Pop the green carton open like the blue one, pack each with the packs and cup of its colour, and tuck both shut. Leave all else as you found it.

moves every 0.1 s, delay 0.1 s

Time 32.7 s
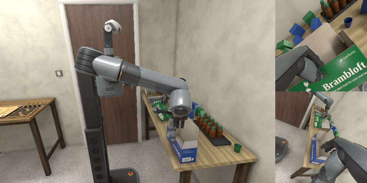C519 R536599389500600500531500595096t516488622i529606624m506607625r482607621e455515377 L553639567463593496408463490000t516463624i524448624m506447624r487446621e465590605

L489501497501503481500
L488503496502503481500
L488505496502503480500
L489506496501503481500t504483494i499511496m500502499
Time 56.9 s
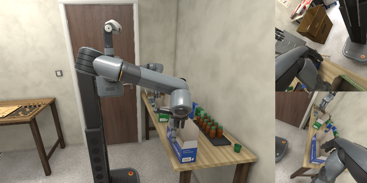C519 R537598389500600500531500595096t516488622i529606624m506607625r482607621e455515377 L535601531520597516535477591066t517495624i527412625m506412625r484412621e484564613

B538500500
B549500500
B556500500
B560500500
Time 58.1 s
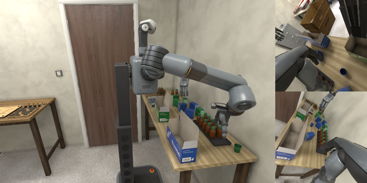C519 R595599397499600500531500595096t516488622i529606624m506607625r482607621e511515385 L593602539519597516535478591066t517495624i527412625m506412625r484412621e540564621

hold
hold
hold
hold
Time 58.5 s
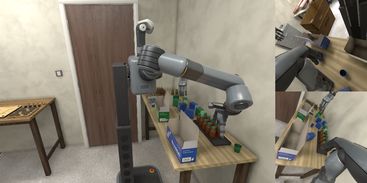C519 R592598396500600500531500595096t516488622i529606624m506607625r482607621e511515385 L590601538520597516535477591066t517495624i527412625m506412625r484412621e540564621

hold
hold
hold
hold
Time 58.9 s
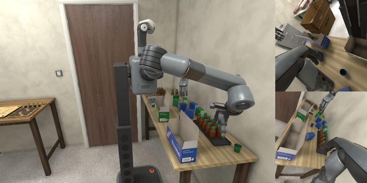C519 R593599397500600500531500595096t516488622i529606624m506607625r482607621e511515385 L591602539520597516535478591066t517495624i527412625m506412625r484412621e540564621

hold
hold
hold
hold
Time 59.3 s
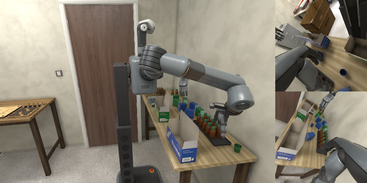C519 R593599397500600500531500595096t516488622i529606624m506607625r482607621e511515385 L591602538520597516535478591066t517495624i527412625m506412625r484412621e540564621

hold
hold
hold
hold
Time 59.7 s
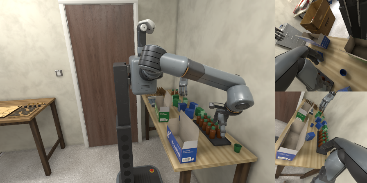C519 R593599397500600500531500595096t516488622i529606624m506607625r482607621e511515385 L591602538520597516535478591066t517495624i527412625m506412625r484412621e540564621

hold
L500514500
L500530500500500499500
L500543500
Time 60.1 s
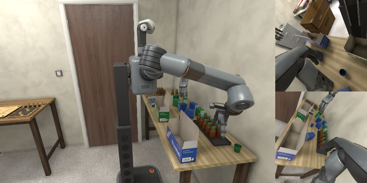C519 R593599397500600500531500595096t516488622i529606624m506607625r482607621e511515385 L591606538520597516534477591066t517495624i527412625m506412625r484412621e540565620

L501551500500500499500
L501555500
L500555500500500500500
L499555500
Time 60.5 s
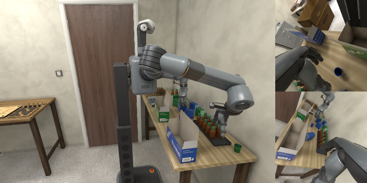C519 R593599397500600500531500595096t516488622i529606624m506607625r482607621e511515385 L592629539520596517534477591066t517495624i527412625m506412625r484412621e536573619

L499553500
L499545500500500500500
L499534500
L500519500
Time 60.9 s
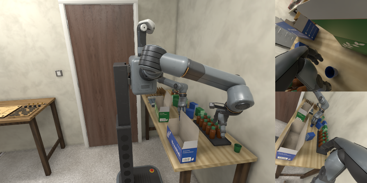C519 R593599397500600500531500595096t516488622i529606624m506607625r482607621e511515385 L591650539520597517534477591066t517495624i527412625m506412625r484412621e534581614

L500506501
hold
hold
hold
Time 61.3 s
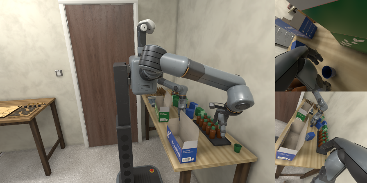C519 R593599397500600500531500595096t516488622i529606624m506607625r482607621e511515385 L591653539520597517534477591066t517495624i527412625m506412625r484412621e533582613

hold
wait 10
L501507499t500498500i500501500m500501500r500501500
L501515499t500493500i499506500m500507500r501507500
L500517500t500488500i499511500m500512500r501512500
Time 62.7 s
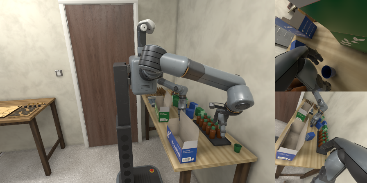C519 R593599397500600500531500595096t516488622i529606624m506607625r482607621e511515385 L592655539520597517534477591065t517494624i527413625m506412625r484413621e533583613

L500515500t500488500i499511500m500512500r501512500
L500514500t500489500i499512500m500512500r501512500
L499513500t500491500i499512500m500513500r501512500
L499508500t500491500i499513500m500513500r501512500
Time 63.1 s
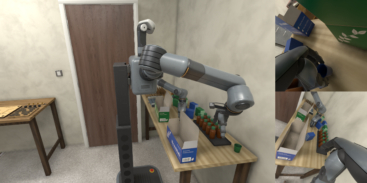C519 R593599397500600500531500595096t516488622i529606624m506607625r482607621e511515385 L592662539520597517534477591036t517480624i526427625m506428625r485428621e533585611

Lt500500499i500501499m500499499r500504500
L500501501t501495499i500500499
Lt502489498i500502499m500497499
Lt501492498i500503499
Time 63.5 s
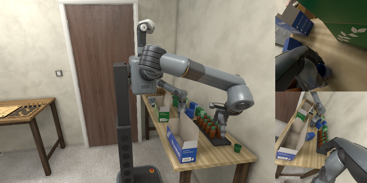C519 R593599397500600500531500595096t516488622i529606624m506607625r482607621e511515385 L592663539520597517534477591033t516479623i526429625m506430624r486435621e533586610

Li500504499m500501500
Lt501494499i500505499
hold
L500494500t501492499i499508499m500504499r500502500
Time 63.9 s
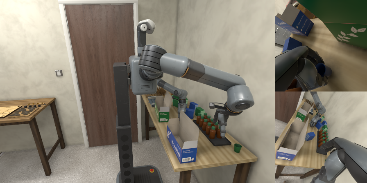C519 R593599397500600500531500595096t516488622i529606624m506607625r482607621e511515385 L592663539520597517534477591032t517478623i526429625m506430624r486434621e533586611

L500485500
L500471500
L499457498
L498448495500499500500t501491499r500501500
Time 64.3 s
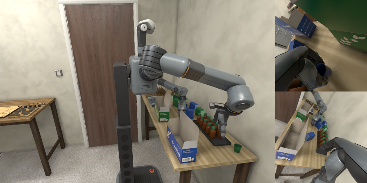C519 R593599397500600500531500595096t516488622i529606624m506607625r482607621e511515385 L591654539520597517534477591031t516478623i526429625m506432624r486436621e533584612

L496447490501498500500
L492449485502498500500
L490451480502497499500
L486455474502497499500
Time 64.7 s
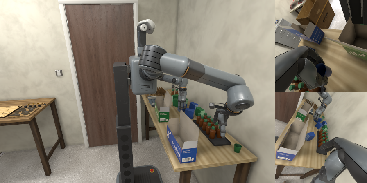C519 R593599397500600500531500595096t516488622i529606624m506607625r482607621e511515385 L589631533520596519532475592031t516478623i526430625m506432624r486437621e536577616

L483460468503496499500
L481466464504496498500
L479471460503496498500
L477476457503495498500
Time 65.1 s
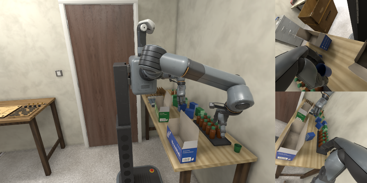C519 R593599397500600500531500595096t516488622i529606624m506607625r482607621e511515385 L581614519522594524525470592031t516478623i526430625m506432624r486437621e544577611

L475481455503495498500
L474485454502495498500
L474489453502495498500
L475496452502494499500
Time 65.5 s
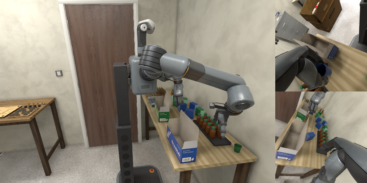C519 R593599397500600500531500595096t516488622i529606624m506607625r482607621e511515385 L570606500523593530517466592031t516478623i526430625m506432624r486437621e557579594

L476502452501492500500
L479511453500490500500
L484522456499488500500t502490498i499508498e506502460
L492535465498487501500e503501474
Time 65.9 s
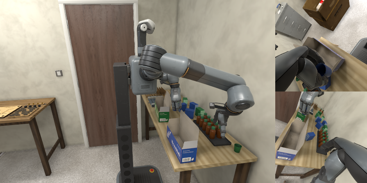C519 R593599396500600500531500595096t516488622i529606624m506607625r482607621e511515385 L560609479519592535505463593031t516478623i526430625m506432624r486437621e564581572

L501545476498486502500e495508487
L507545487497487503500e490514496
L509538494497489503500
L507526499498493502500
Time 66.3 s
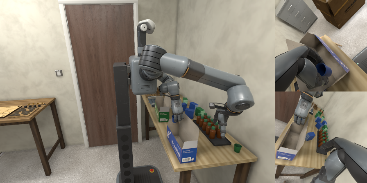C519 R593599396500600500531500595096t516488622i529606624m506607625r482607621e511515385 L559627469509593536487465593031t517478623i526430625m506432624r486437621e563583563

hold
hold
L500500501
hold
hold
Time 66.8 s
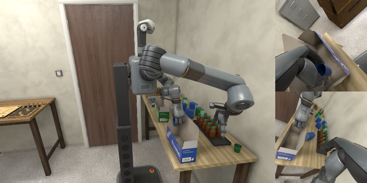C519 R593599397500600500531500595096t516488622i529606624m506607625r482607621e511515385 L561632469507593535484466593031t517478623i526430625m506432624r486437621e561586564

hold
L501500501
hold
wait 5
L501512501500500502500
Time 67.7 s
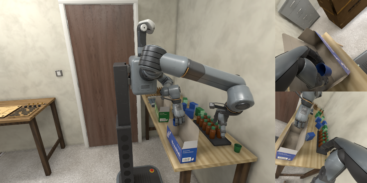C519 R593599397500600500531500595096t516488622i529606624m506607625r482607621e511515385 L561632469507593535484466593031t517478623i526430625m506432624r486437621e561586564

L501524502500499503500
L500532502
L500535500499500501500
L500536500
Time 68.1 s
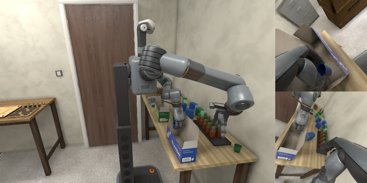C519 R593599397500600500531500595096t516488622i529606624m506607625r482607621e511515385 L561640470504593536484465592031t517478623i526430625m506432624r486437621e559588565

L499536500
L499532500
L500527500
L500520500
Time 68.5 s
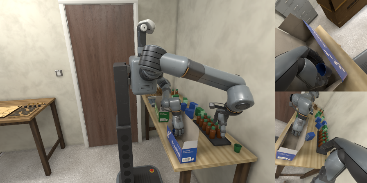C519 R593599397500600500531500595096t516488622i529606624m506607625r482607621e511515385 L561656470503594535484466593031t517478623i526430625m506432624r486437621e555592565

L500513500
L499507500
hold
hold
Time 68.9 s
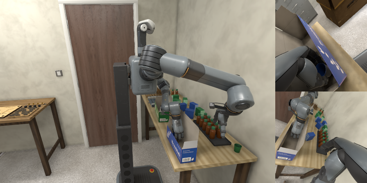C519 R593599397500600500531500595096t516488622i529606624m506607625r482607621e511515385 L561662470503594535484466593031t517478623i526430625m506432624r486437621e553594564

hold
hold
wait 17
R504502504500504501500t500511502i500496501m500495500r500495500 Lt502494499i500505499m500501500
R509505507499509503500t500517502i499491501m500490500r501490500 L500499500t500499500i500501500m500501500
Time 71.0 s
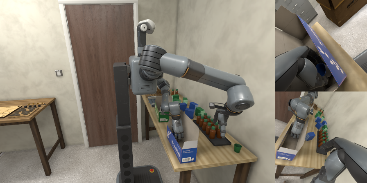C519 R593599397500600500531500595096t516488622i529606624m506607625r482607621e511515385 L561662470503594535484466593031t517478623i526430625m506432624r486437621e553594564

R515509511498513504500t500515501i499488501m500488500r501488500 L500498500t500501500i500499500m500499500r500499500
R520511514498516504500t500505500i499488500m500488500r501489500 Lt500501500i500499500m500498500r500498500
R522512515497517505500t500502500i500499500m500499500r501494500 L501498501t500502500i500498500m500497500r500497500
R522511513497518505500t501513500i500494500m500497500r501494500 L501497501t500502500i500498500m500497500r500497500
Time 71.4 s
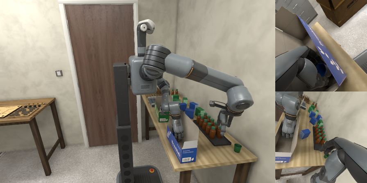C519 R599602401494600499547504588073t517504624i528593625m506594625r483594621e515515384 L561662470503594535484466593034t517480623i526428625m506431624r486436621e554594564

R523511513497517505500t500502500i500498500m500498500r500498500 L500491500t500505500i501494500m500493500r499491500
R523511513497517505500i500496500m500495500r500498500 L499484500t500504500i500495500r499489500
R523511512497517505500m500496500r500499500 L499474500i500497500r499490500
R524511511496517505500 L500466500
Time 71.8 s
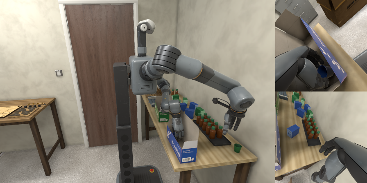C519 R609607406484599498568512572066t517508624i527589625m506591625r484589621e524516384 L561658470503594535484466593044t517483623i526423625m506424624r485427621e554593565

R525511510496517504500 L501463500r500498500
R525511510496517504500 L501462501
R524512510495517503500 L499461501e511488499
R524513510495517503500 L498459501
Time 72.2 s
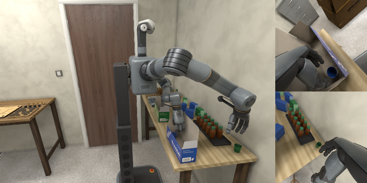C519 R619612410476597498583521552066t516505624i527588625m506588625r484589621e535519384 L561642470503594534484466593046t517484623i526422625m506423624r485422621e558589566

R523514510495518502500 L493455503499498501500
R523516510495518501500 L488451507496497503500
R521517511495517501500 L484454517493496506500
R520518512494518500500 L484460528490495508500
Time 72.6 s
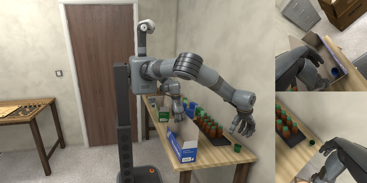C519 R630618415471596499592528527066t516505624i527588625m506588625r484589621e545523386 L558623471501595532483469593046t517485623i526422625m506423624r485422621e561586567

R520519514494518499500 L495469540489495509500
R519520515495517499500e525512512 L508477548490495509500
R518522515495517499500 L518484550492494507500
R518523516495518499500 L524488549495494506500
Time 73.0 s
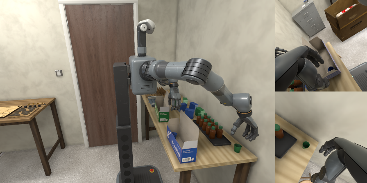C519 R638627420470596499596530500066t516505624i527588625m506588625r484589621e557529391 L556608487488598516479482596046t517485623i526422625m506423624r485422621e554587587

R516524516495518498500 L526490548497494505500
R516524516496518498500 L527491547497493504500
R515524517496518498500 L526492548498493503500
R515524519496517498500 L525492549499493502500e473488528
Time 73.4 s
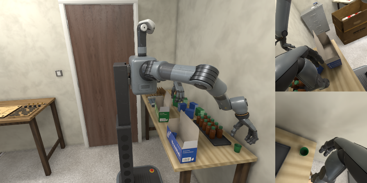C519 R646637427472596501592528472066t516505624i527588625m506588625r484589621e568538398 L567603507479598507471487595046t517485623i526422625m506423624r485422621e542583607

R515525519496517498500 L524493550500491502500
R513525518497517498500 L522493550501490501500
R511521515498515499500 L520493550501490501500
R508516511498512499500 L517493550501490501500
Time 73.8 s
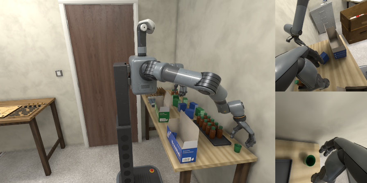C519 R653648435474596503582524448066t516505624i527588625m506588625r484589621e577548409 L578600529476597503459487590046t517485623i526422625m506423624r485422621e530577619

R503508506 L513494551502488500500
R500502502 L510495553503487499500
R499499499500500500500 L506495554503487499500e466485513
Re502497501 L503495553503486499500e465486510
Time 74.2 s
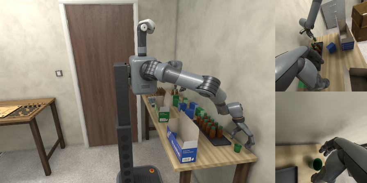C519 R655653438475597504576522439066t516505624i527588625m506588625r484589621e580552414 L584597552476597501444486581046t517485623i526422625m506423624r485422621e517569627

L499497554504485498500e462486507
L495498554504484498500e458488504
R500500500 L490498553504484498500e456495499
L486498552504483497500
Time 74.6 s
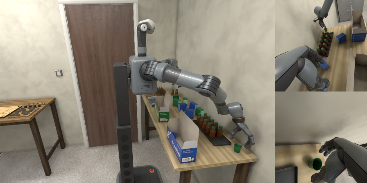C519 R655653438475597504576523439066t516505624i527588625m506588625r484589621e580552414 L585595575479598500426484566046t517485623i526422625m506423624r485422621e499564631

L482499550503483496500
L479501549503483496500
L475502548504482496500
L471502547504482496500
